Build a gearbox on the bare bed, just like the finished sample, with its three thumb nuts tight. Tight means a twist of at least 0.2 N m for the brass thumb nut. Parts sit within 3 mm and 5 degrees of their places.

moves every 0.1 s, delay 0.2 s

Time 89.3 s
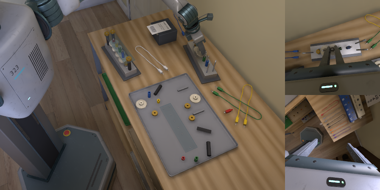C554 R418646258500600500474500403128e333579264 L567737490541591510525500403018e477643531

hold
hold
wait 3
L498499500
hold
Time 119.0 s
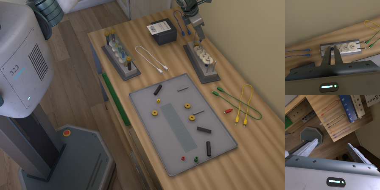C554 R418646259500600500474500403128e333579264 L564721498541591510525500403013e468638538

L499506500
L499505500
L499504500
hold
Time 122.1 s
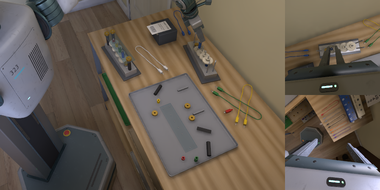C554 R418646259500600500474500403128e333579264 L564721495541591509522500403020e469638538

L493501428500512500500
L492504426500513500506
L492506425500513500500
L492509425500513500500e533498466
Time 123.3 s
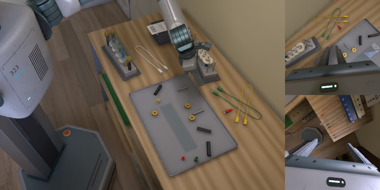C554 R418646258500600500474500403128e332580264 L555727428542591493483501401026e495635506

L491513427499513500500
L491513427499513500500
L492513427499513500500e518511444
L492513427499513500500e516511442
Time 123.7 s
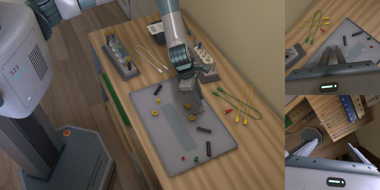C554 R418646258500600500474500403128e332580264 L552731404540591487469500405026e503637489

L492513427500512499500e513510441
L491512427500512499500e511514439
Re502499499 L491513429500512499500e508515441
L492511433499512500500e505515443
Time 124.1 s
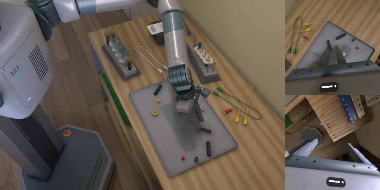C554 R418646258500600500474500403128e332580264 L549736380537591482456500410026e508641470

L493511444499510500500e501513454
L495507457499508500500
L496505475
L498502488
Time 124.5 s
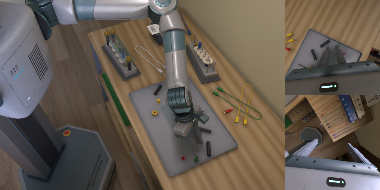C554 R418646258500600500474500403128e332579264 L545740358535591477445500417026e509645451

hold
hold
hold
hold
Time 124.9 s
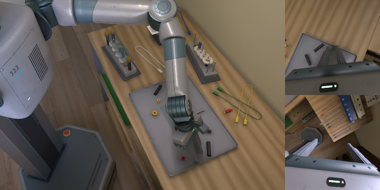C554 R418646258500600500474500403128e332579264 L544742352534591476441500419026e509647446

hold
hold
L499498503
hold
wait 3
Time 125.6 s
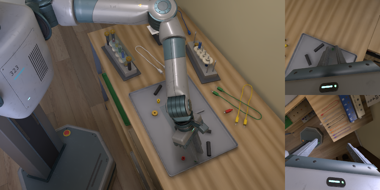C554 R418646258500600500474500403128e332579264 L544742352534591475441500419026e509647446

L499506501
L500512501
L499517501
L500517501
L499515501
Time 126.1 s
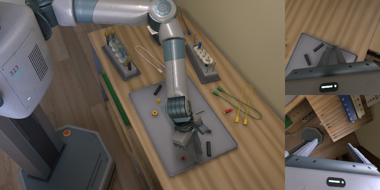C554 R417646258500600500474500403128e332579264 L544744352534591475441500419026e509648446

L499512501
L499507501
hold
hold
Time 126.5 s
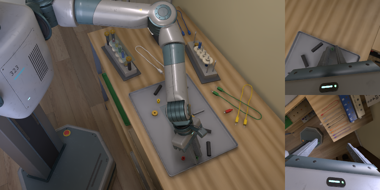C554 R418646258500600500474500403128e332579264 L544749352534591475441500419026e509652445

L500499501500500499474
hold
L499499501
hold
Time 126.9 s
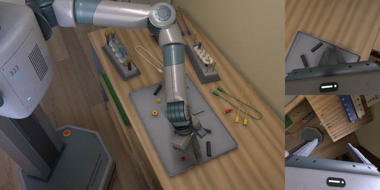C554 R418646258500600500474500403128e332579264 L544750352534591475441500419024e509652445

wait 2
L499489502
L500478503
Re502500499 L501470511499498500500e501479511
L502469521500496501500
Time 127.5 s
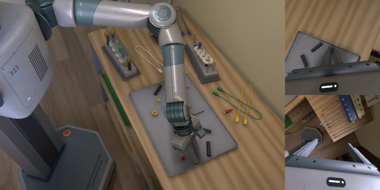C554 R418646258500600500474500403128e332579264 L544749352535591475441500419013e509652445

L504473537500494500500
L505478550500491500500
L506482561500489500500e496484549
L507483566500488501500e494485551
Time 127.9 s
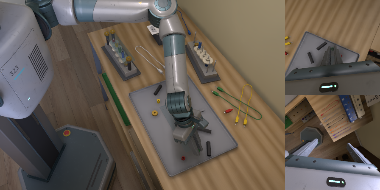C554 R417646258500600500474500403128e332579264 L545740357535590476444500417013e509645451

L508483569500488501500e492485551
L508483570500488501500e489487553
L507483571500487500500e487489552
L507484571501487500500e484489553
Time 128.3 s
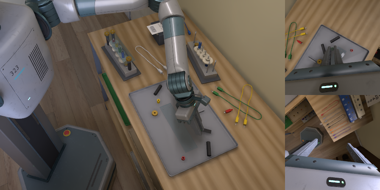C554 R418646258500600500474500403128e332579264 L549734377538591481455500411013e508640468

L507482571501487500500e482490552
L507483571501487500500e481490548
L507483571500487500500e479491547
L507483571500487500500e477491546
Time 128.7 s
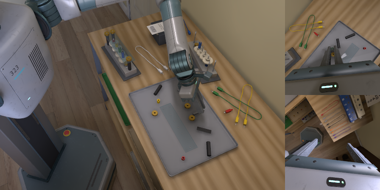C554 R418646258500600500474500403128e332580264 L552729400540591486468500405013e504636486

L508483571500488500500e475494546
L507483571500488500500e474494543
L507485571500487500500
L507485571501487500500
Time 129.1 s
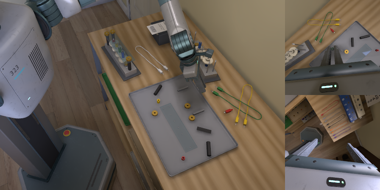C554 R418646258500600500474500403128e332580264 L556724422542590492482500402013e497633502

L507487571501487500500
L507488571500487500500e473498533
L507491572500487500500
L507492573500487500500
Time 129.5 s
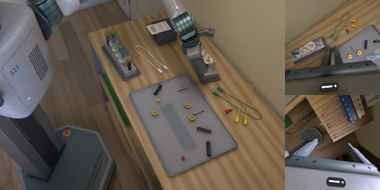C554 R418646258500600500474500403128e332580264 L560719445543590498496500400013e489633516

L507494573501487500500
L506496571501487500500
L506500565501488500500e480504519
L505504557500489500500
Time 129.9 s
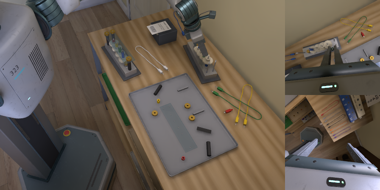C554 R418646258500600500474500403128e332580264 L563717468542591504510499401013e480633527

L504512541
L502517525500495500500
L500516512
hold
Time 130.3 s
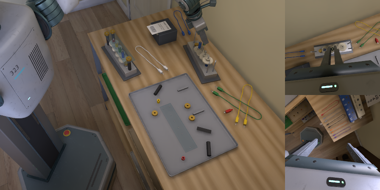C554 R418646259500600500474500403128e333580264 L566718487541591509522500403013e474635533

hold
hold
hold
hold
